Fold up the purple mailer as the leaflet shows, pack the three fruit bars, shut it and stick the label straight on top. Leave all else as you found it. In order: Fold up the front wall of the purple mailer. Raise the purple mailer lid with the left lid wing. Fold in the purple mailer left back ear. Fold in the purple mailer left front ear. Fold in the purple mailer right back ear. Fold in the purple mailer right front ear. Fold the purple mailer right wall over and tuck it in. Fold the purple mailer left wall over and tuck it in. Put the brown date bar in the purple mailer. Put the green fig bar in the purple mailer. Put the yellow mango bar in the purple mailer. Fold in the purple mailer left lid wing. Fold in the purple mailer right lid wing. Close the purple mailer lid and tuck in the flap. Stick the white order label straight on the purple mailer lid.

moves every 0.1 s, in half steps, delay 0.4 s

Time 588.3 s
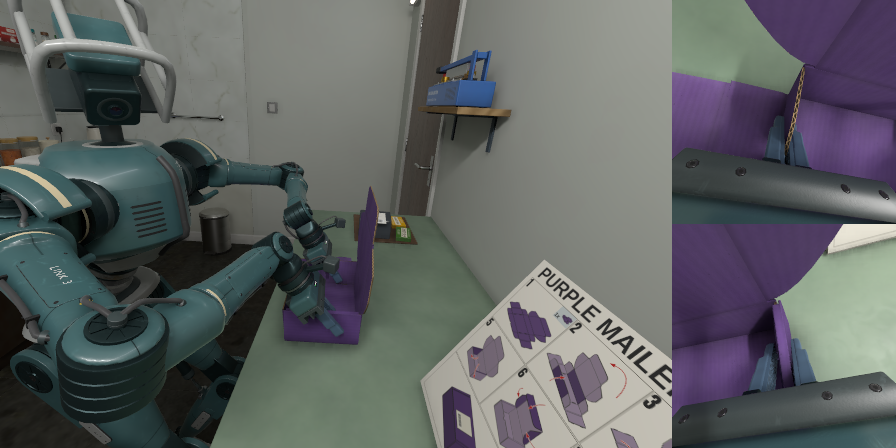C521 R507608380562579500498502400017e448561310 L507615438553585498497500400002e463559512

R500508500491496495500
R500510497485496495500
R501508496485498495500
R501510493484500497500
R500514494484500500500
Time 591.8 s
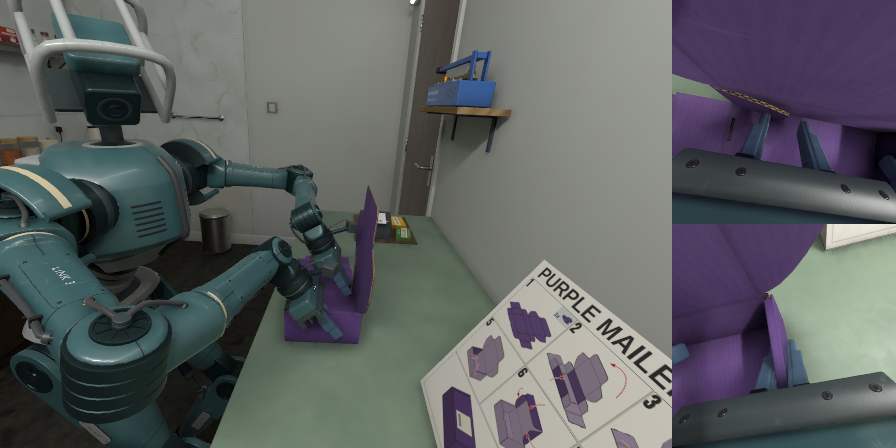C521 R507611380562579498498499400009e448561310 L512611421550587498497500400036e472558496

L500478516500500513500
hold
hold
hold
hold
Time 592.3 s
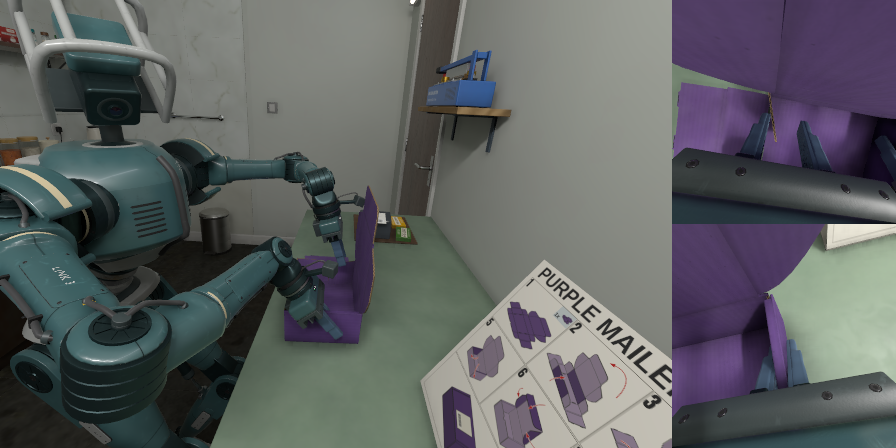C521 R507611380562578498498499400009e448561310 L508596433529596498496499400036e469550505

L504504501
L504506501
hold
hold
L503502500
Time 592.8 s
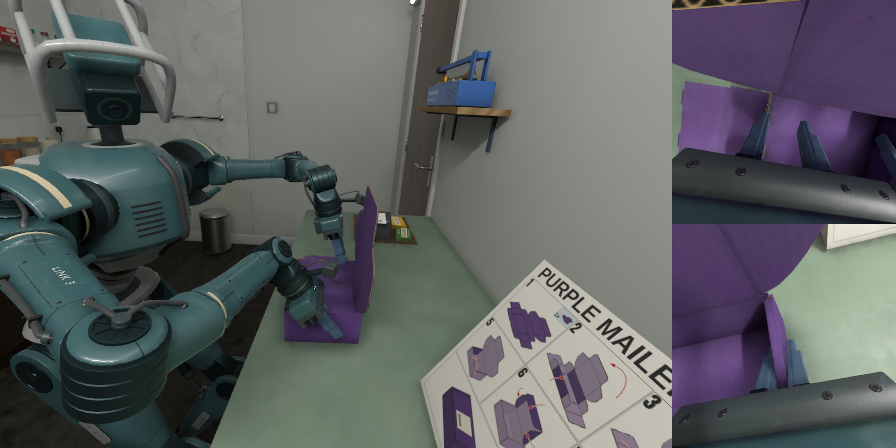C521 R507611380562578498498499400009e448561310 L507596433528596499497500400036e469550505

hold
L496496523496502507464
L487484565490502518500
L481482599485502524500
L480488609486502525500
L480504609493502520500
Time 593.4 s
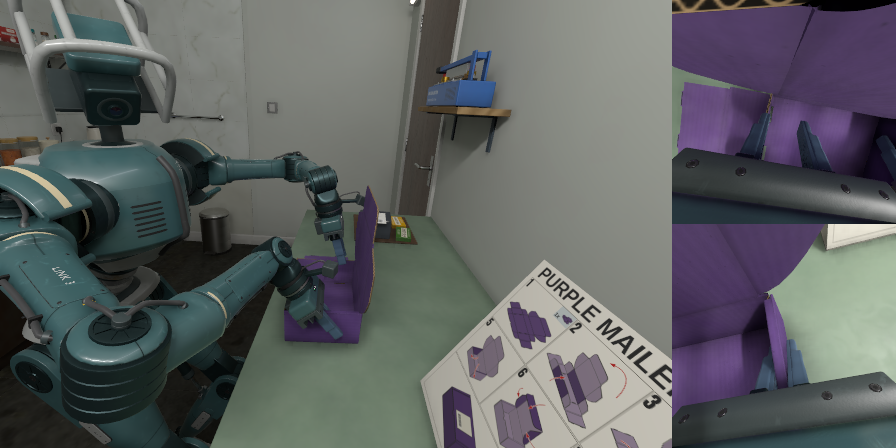C521 R507611380562578498498499400009e448561310 L508596434527596499497499400036e469550505

L482520608497502516500
L486538603500500513500
L494554597501500511500
L498570585505500510500
L503586571511500509500e476512516
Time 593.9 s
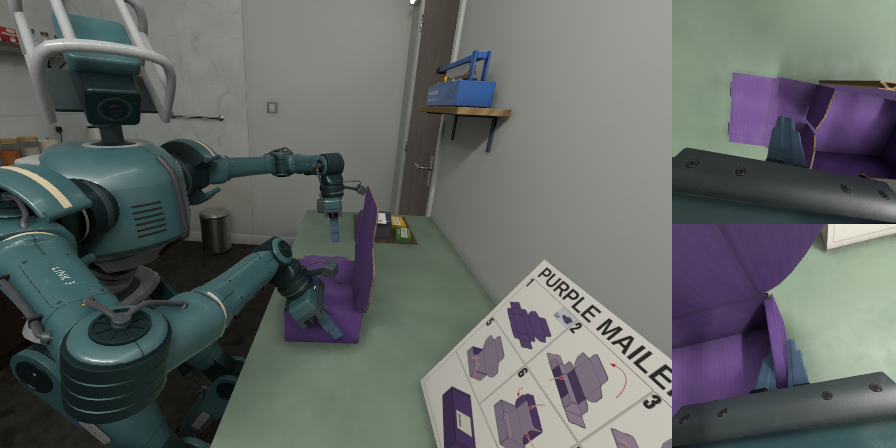C521 R507611380562578498498499400009e448561310 L502594459509599489496489401000e455550523

L504574548510500506500e495508503
L503540524
L503510505503500500500
hold
hold
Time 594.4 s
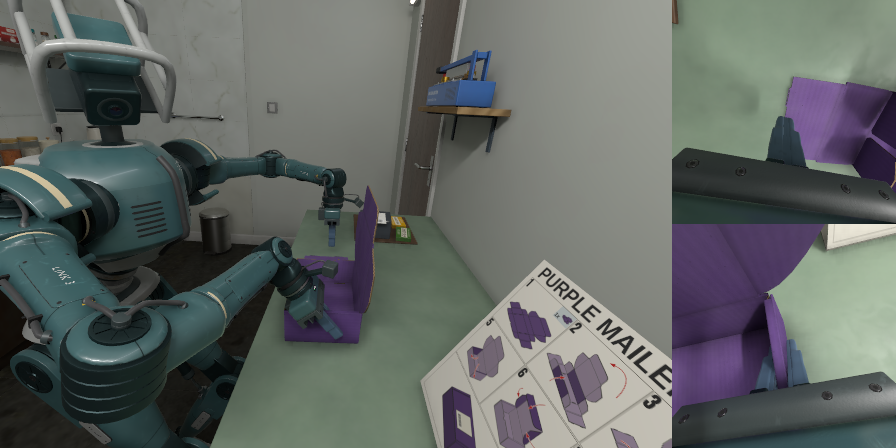C521 R507611380562578498498499400009e448561310 L500611482500600493497493400000e443554533

hold
L501500498
hold
L501500498
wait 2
L493516502503496500500
